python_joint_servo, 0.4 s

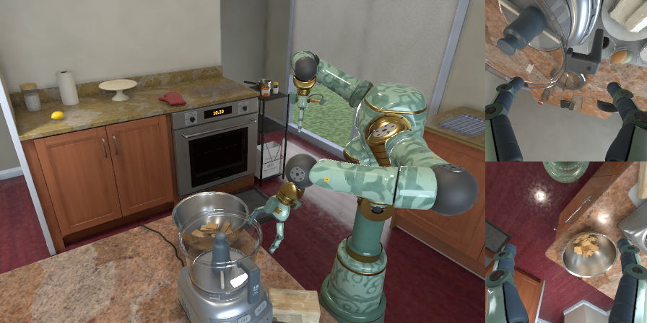R joints 112 26 -80 119 116 -96 6, 258 -13 435, 0 0 -100, 0 100 0, 83, tips 0 -50 96, 0 49 97. L joints 57 107 -56 119 85 -64 -25, 307 419 347, 42 11 -90, -68 70 -23, 72, tips 0 41 96, 0 -41 97. Torso joints 619. Camera 229 999 832, 18 -87 -47, -98 -21 1
right.servo_j([1.950, 0.457, -1.404, 2.084, 2.024, -1.684, 0.111])
right.gripper.move(0.083)
right.move_thumb(0.000, -0.050, 0.096)
right.move_index(0.000, 0.049, 0.097)
left.servo_j([0.988, 1.868, -0.986, 2.071, 1.482, -1.115, -0.440])
left.gripper.move(0.072)
left.move_thumb(0.000, 0.041, 0.096)
left.move_index(0.000, -0.041, 0.097)
torso.move(0.619)

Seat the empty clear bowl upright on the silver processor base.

left.servo_j([0.986, 1.877, -0.941, 2.080, 1.510, -1.151, -0.442])
left.move_thumb(0.000, 0.042, 0.096)
left.move_index(0.000, -0.042, 0.097)
